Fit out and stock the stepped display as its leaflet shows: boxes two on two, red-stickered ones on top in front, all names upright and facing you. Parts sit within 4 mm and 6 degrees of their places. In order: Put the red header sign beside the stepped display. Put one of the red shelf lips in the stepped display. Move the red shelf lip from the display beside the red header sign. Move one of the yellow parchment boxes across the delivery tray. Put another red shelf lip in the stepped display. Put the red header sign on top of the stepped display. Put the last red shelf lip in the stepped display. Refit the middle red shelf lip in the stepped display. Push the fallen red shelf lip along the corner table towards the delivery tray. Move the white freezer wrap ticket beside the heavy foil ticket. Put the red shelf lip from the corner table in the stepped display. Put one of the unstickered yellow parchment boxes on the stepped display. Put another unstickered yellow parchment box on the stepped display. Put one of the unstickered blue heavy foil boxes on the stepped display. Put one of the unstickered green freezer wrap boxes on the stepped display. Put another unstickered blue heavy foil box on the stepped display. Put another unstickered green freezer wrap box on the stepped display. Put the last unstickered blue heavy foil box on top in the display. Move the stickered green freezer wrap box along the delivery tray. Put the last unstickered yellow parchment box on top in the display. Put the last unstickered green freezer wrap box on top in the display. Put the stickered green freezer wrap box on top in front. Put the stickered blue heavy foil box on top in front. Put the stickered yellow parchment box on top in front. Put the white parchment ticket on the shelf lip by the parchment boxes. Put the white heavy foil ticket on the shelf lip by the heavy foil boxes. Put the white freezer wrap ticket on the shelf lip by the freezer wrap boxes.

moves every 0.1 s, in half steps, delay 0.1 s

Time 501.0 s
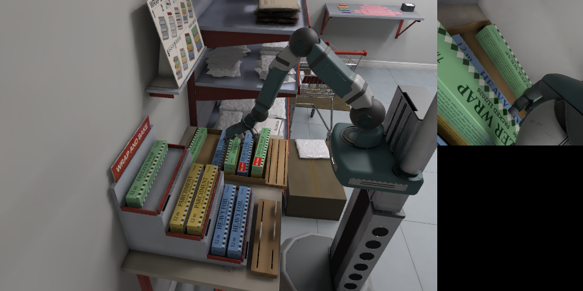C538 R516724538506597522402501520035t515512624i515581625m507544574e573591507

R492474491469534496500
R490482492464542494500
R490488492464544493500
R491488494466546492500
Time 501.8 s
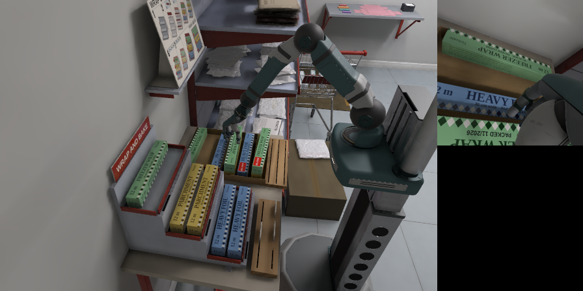C538 R513718532513595470432530567036t515512624i515581625m507544574e575589506

R497494494475550488500
R497494494477550486500
R497494496479550486500
R500494498481552483500
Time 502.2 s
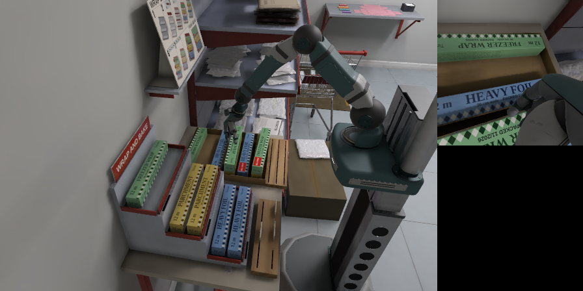C538 R512716530507587451463548580036t515512624i515581625m507544574e573590507

R502494498483552483500
R502494498485552483500
R500494498486552482500
R500494500488552480500
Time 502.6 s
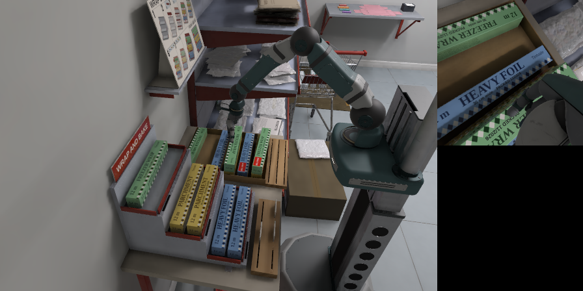C538 R512715529496581441501559581036t515512624i515581625m507544574e572593507

R502494502490552479500
R505496503492552477500
R505496503494552477500
R505496503496552476500
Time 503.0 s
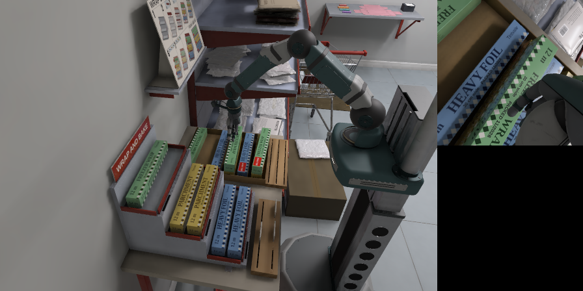C538 R512714530486578439539561569036t515512624i515581625m507544574e570596509

R505496503498552476500
R505494505499550474500
R505494507501550473500
R505496507503550473500
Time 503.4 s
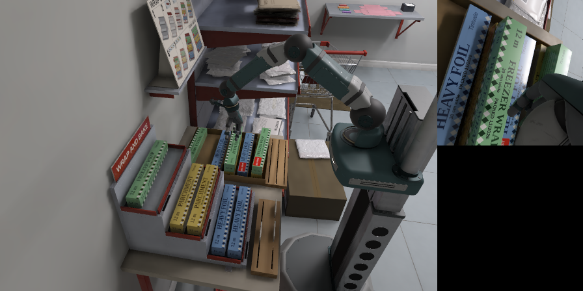C538 R513713531479581446572550548036t515512624i515581625m507544574e567600510

R505496507505550471500
R507498507507548470500
R506498509509546470500
R506498511510546468500
